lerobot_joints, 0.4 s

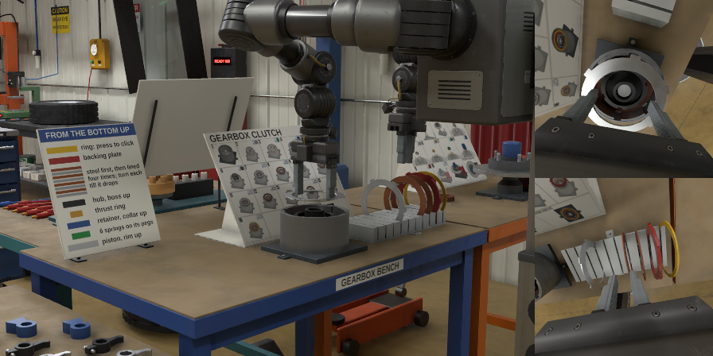R joints 103 35 -121 122 -60 -2 -6, 438 -227 1006, 0 8 -100, -1 -100 -8, 22. L joints 94 16 -116 112 -66 -5 94, 440 128 961, 0 0 -100, -100 1 0, 87. Torso joints 846. Camera -720 1420 1268, 71 -69 -16, -70 -71 0
{"right_j1.pos": 103.4, "right_j2.pos": 35.1, "right_j3.pos": -120.8, "right_j4.pos": 122.0, "right_j5.pos": -60.3, "right_j6.pos": -1.8, "right_j7.pos": -6.5, "right_grip.pos": 20, "left_j1.pos": 94.1, "left_j2.pos": 16.2, "left_j3.pos": -115.8, "left_j4.pos": 112.4, "left_j5.pos": -65.5, "left_j6.pos": -5.4, "left_j7.pos": 93.8, "left_grip.pos": 79, "t1.pos": 846.0}

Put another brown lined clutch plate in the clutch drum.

{"right_j1.pos": 101.3, "right_j2.pos": 31.7, "right_j3.pos": -122.7, "right_j4.pos": 120.2, "right_j5.pos": -61.9, "right_j6.pos": -4.4, "right_j7.pos": -5.0, "right_grip.pos": 20, "left_j1.pos": 93.8, "left_j2.pos": 16.3, "left_j3.pos": -115.9, "left_j4.pos": 112.4, "left_j5.pos": -65.4, "left_j6.pos": -5.9, "left_j7.pos": 93.8, "left_grip.pos": 100, "t1.pos": 846.5}
